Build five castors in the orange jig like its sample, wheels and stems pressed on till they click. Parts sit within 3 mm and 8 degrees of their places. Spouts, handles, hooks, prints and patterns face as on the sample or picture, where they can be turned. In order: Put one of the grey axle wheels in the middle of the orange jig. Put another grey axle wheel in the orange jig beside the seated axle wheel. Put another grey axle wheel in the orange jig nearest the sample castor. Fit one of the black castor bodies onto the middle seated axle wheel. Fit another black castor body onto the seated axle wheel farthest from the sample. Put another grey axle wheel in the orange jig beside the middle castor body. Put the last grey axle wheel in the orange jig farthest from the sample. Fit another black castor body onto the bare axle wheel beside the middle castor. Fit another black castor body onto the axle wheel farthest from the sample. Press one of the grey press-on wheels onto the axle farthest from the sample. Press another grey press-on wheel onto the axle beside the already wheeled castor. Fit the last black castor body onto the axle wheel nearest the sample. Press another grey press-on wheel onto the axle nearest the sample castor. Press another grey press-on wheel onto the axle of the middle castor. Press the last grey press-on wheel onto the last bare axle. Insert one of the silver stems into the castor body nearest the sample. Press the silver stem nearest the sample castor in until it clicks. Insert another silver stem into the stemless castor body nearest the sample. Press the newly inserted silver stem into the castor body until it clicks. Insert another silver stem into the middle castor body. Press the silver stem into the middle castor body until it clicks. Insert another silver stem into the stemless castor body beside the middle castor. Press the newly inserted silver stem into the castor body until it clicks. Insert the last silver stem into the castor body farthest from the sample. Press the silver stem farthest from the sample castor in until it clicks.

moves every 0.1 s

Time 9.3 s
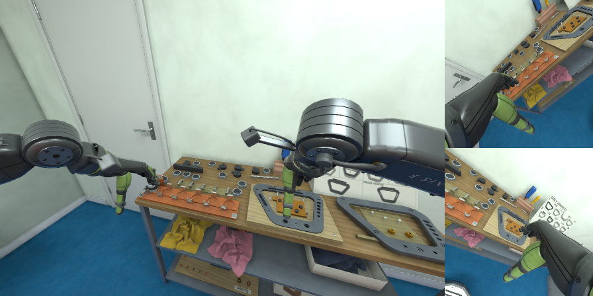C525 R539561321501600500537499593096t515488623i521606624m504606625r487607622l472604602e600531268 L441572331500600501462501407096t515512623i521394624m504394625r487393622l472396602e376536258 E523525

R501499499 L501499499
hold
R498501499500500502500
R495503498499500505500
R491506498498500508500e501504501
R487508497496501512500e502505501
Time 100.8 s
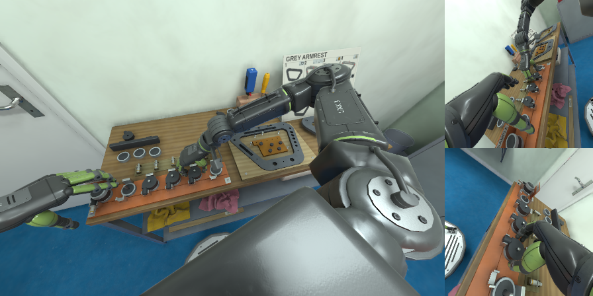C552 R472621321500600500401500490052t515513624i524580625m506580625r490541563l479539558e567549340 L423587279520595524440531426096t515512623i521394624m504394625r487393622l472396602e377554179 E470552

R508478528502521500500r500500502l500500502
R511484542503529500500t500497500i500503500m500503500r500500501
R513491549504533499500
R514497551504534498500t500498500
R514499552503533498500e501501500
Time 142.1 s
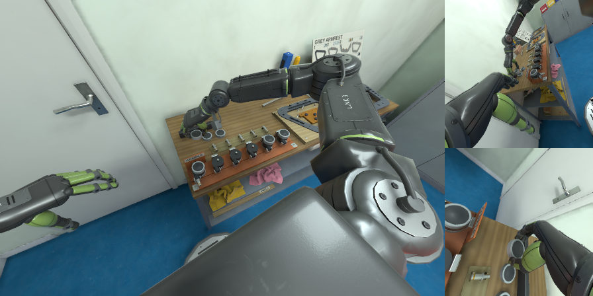C552 R473611359498598520401500489042t515519624i524575625m506576625r490540558l479540553e567544340 L423587278520595524440531426096t515512623i521394624m504394625r487393622l472396602e377554179 E470552

R532477464499491500500t503542484i498479495m500477492r500501498
R533484462499490500500t504544482i498478494m500476491l500501499
R534490460499490500500m499476491r499501499l500501499
R533500462499491500500i497478494
R530513466500491500500e528506483
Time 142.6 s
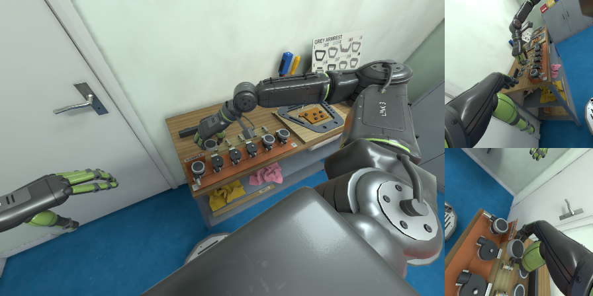C552 R490606339494598519404500472041t515519624i525574625m506576625r490542556l478542551e587544331 L423587279519595524440531426096t515512623i521394624m504394625r487393622l472396602e377554179 E470552

R522521475500492500500t504543483r500502499
R512522485499494499500t503540485i497479495m500477492
R505517494499496499500t503536488i497482496m500479493
R501508498t502530491i497485497m500482495
Rm499483495
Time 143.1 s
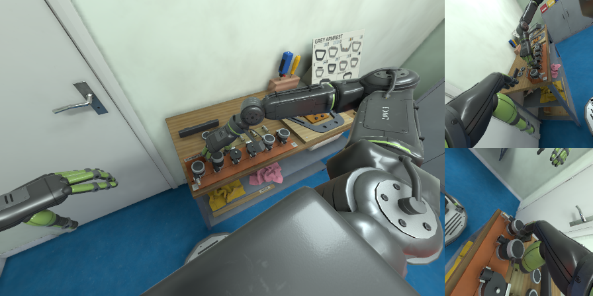C552 R494614334494598518406500465042t515519624i524575625m507577626r490543556l478542551e591546328 L423587279519595524440531426096t515512623i521394624m504394625r487393622l472396602e377554179 E470552

hold
Rt502531491m499482494
R501501499502500502500i498484496
R503504498506500504500
R503506497507500505500
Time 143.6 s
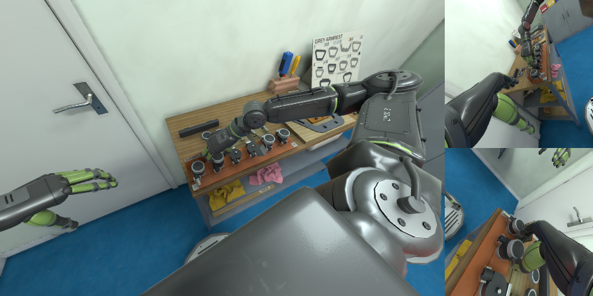C552 R495616334490597523406499465042t515518624i523575625m506576625r490543556l478542551e593547327 L423587279520595524440531426096t515512623i521394624m504394625r487393622l472396602e377554179 E470552

R502504498
R501504499
R500506500
R500505499
R500502499
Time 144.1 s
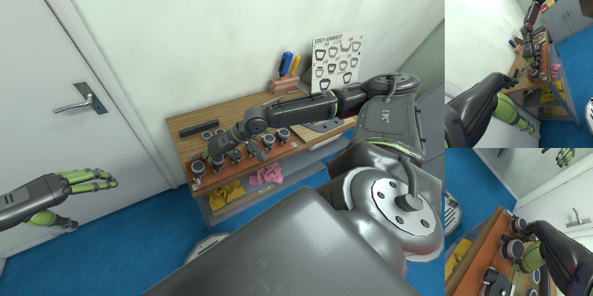C552 R495619333488596525407498464042t515518624i523574625m506576625r490543556l478542551e594548327 L423587279519595524440531426096t515512623i521394624m504394625r487393622l472396602e377554179 E470552

hold
hold
hold
R501504500
R501509499
R501511499t502534489i498483496m501481494
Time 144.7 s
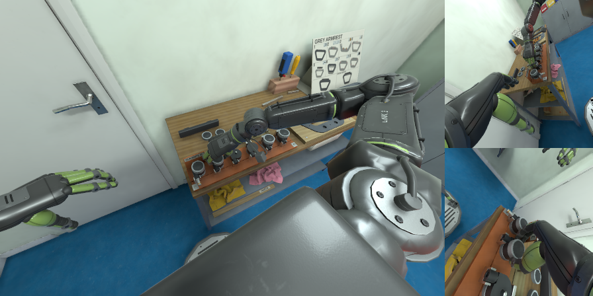C552 R495620334488596525407498464042t514518624i523574625m505576625r490543556l478542551e593549327 L423587279519595524440531426096t515512623i521394624m504394625r487393622l472396602e377554180 E470552

R501513500t503539487i498482496m500480494
Rt506543484i499480495m500479493
Rt506545483i499479495m499478493
hold
hold
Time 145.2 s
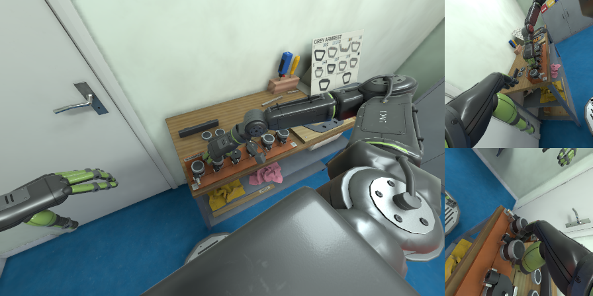C552 R494620334487596526406497465041t513518624i524572625m505575625r490543556l478542551e593549328 L423586279519595524440531427096t515512623i521394624m504394625r487393622l472396602e376554180 E470552

R502504501
R502498501t505535490i498485497m500483495
R501498501t501512498i499494499m500493498
Rt499498500i500500499m500500499
Rt499497500i500502500m500502500
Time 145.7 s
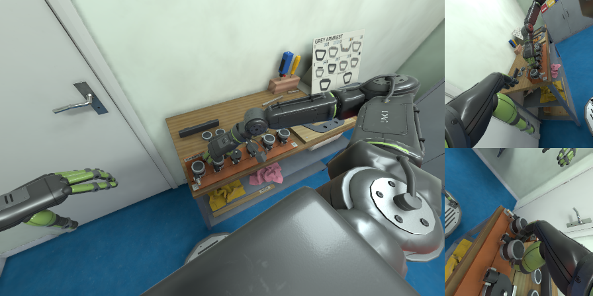C552 R495620333488596525407498464045t514516624i524575625m506577625r490543556l478542551e594549327 L423587279519595524440531426096t515512623i521394624m504394625r487393622l472396602e377554179 E470552

Rt499495500i500504500m500504500
Rt500495499i500506500m500505500r500498504l501498502
R500499500t501498500i500505500r500499503l501498506
Rt501500500i500502500m501500500r500498507l500499504
R500497499t501502500r500500504l500499503
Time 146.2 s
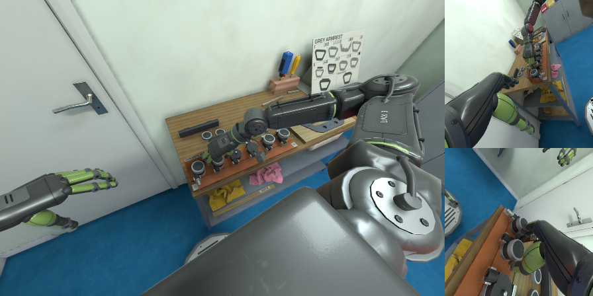C552 R495620334488596525407498464054t514512624i524580625m506581625r490541561l478540556e593549327 L423586279519595524440531426096t515512623i521394624m504394625r487393622l472396602e377554179 E470552

R500488499t501502500r500500504l500500502
R500479501499499500500r500500502
R498470508497495498500r500500502l500500502
R495466517496491497500t500497500i500503500m500503500e490485507
R490473530495489497500r500500502l501500502
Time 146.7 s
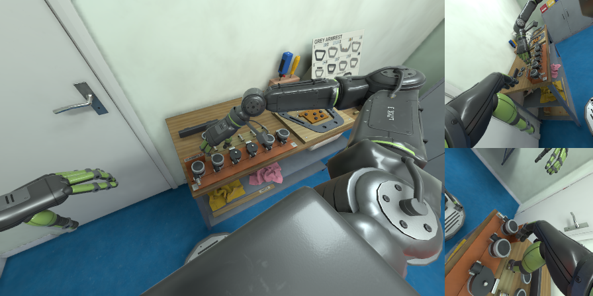C552 R494608337489597521409499458053t515513624i524581625m507580625r490541564l478539558e592545328 L423587279519595524440531426096t515512623i521394624m504394625r487393622l472396602e377554180 E470552

R486487542494488496500r500499501
R484502546493488496500r500499501
R483511545494488496500
R484519544495488496500
R485523542495488496500e445514518
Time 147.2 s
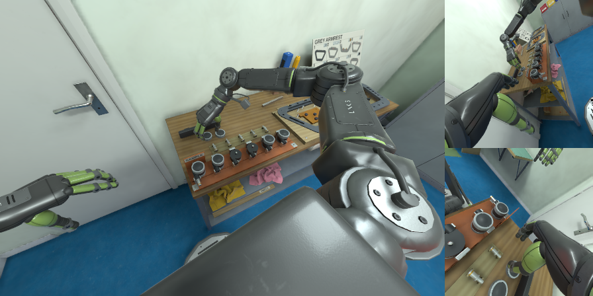C552 R484611362494600506422499437057t515511624i524583625m507583625r490540566l479539559e570548339 L423587279519595524440531426096t515512623i521394624m504394625r487393622l472396602e377554179 E470552

R488525538496489496500e444515513
R490525534497490496500
R492522526498493496500
R495517518499495497500
R498509510500497499500
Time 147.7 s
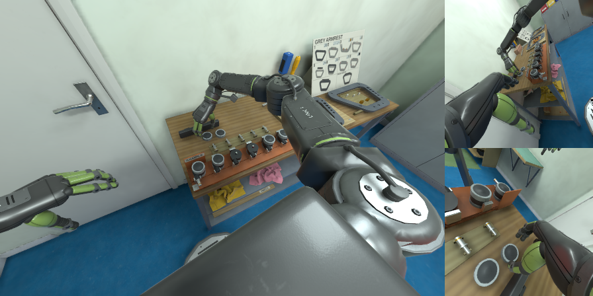C552 R480623375500600499432499426058t515511624i524583625m507583625r490540566l479539559e543557342 L423587278519595524440531426096t515512623i521394624m504394625r487393622l472396602e377554179 E470552

hold
hold
hold
hold
hold
R502510499
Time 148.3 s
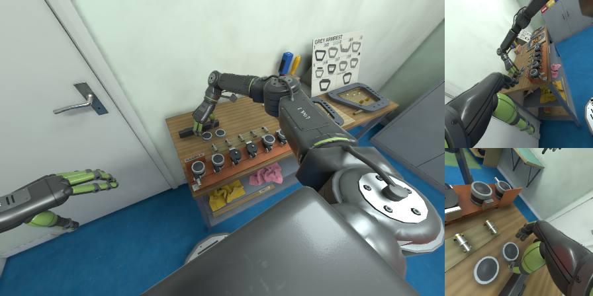C552 R480623376500600500433500426058t515511624i524583625m507583625r490540566l479539559e541558342 L423587278519595524440531426096t515512623i521394624m504394625r487393622l472396602e377554179 E470552

R502520499
R502519499
R501510500
hold
R501500499
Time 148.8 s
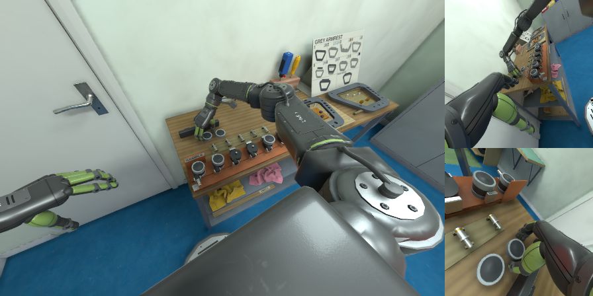C552 R480631376500600500433500426058t515511624i524583625m507583625r490540566l479539559e539563341 L423587278520595524440531426096t515512623i521394624m504394625r487393622l472396602e377554179 E470552

Rt500507500i500493500m500494500
R501499499t500513500i500487500m500488500
Rm500488500
Rt501504500i500499500m500499500
Rt502521496i499494499m499494497r500500498l500500498
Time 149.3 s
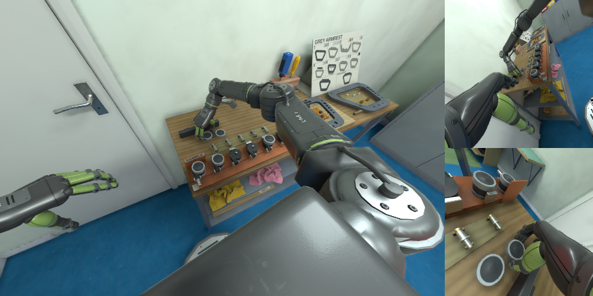C552 R480631376500600500433500426045t515515625i524575625m507576626r490540566l479539560e540563342 L423587278519595524440531426096t515512623i521394624m504394625r487393622l472396602e377554179 E470552

Rt504538488i498486496m499486494r500500497
R501497499t504543484i498479495m499480493l500500497
R502489498r500500497
R506479497500502500500t504542484i497476494m500476492r500500497l501501498e514486503
R518474492500506500500l501501498e534479504
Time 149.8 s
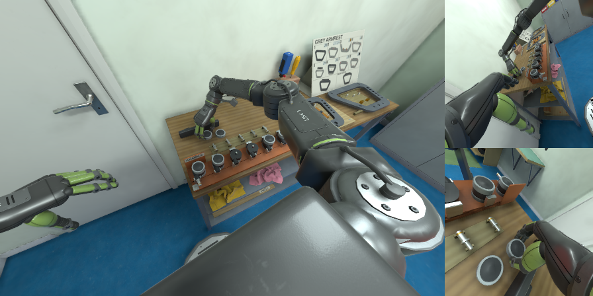C552 R481627375500600500432500427042t515520624i525576625m506577625r490540562l479540556e543560342 L423587278520595524440531426096t515512623i521394624m504394625r487393622l472396602e377554179 E470552

R532475485500509500500t504542483r500500497l501501498
R542479480500511500500
R546482478500511500500t504543483r500501497l500500498
R546485477499511500500
R545488477499511500500m500477492l500500498e556491477
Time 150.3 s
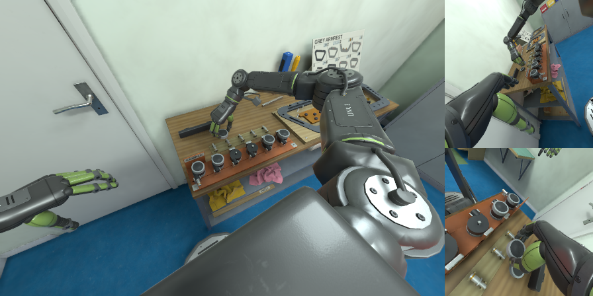C552 R502616366500600500419500442042t515519624i524575625m506576625r490541558l479541553e575551337 L423587278519595524440531426096t515512623i521394624m504394625r487393622l472396602e377554179 E470552

R545490478500511500500r499501498l500501498e554493472
R547492477500512500500e552497467
R545494478499511500500e547500465
R541497480499510500500r500502499e540501466
R532502484500508500500
